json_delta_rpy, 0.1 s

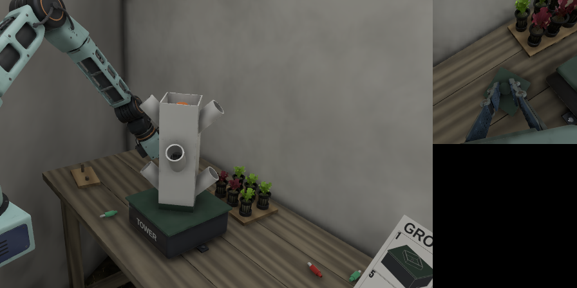R 652 18 38, 44 -27 -86, -54 -84 -1, 26. Base. Camera -216 -713 653, 76 51 -40, 58 -81 7

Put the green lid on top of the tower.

{"arm": {"position": {"x": 0.0, "y": 0.0, "z": 5.5}, "grip": 0.14}}
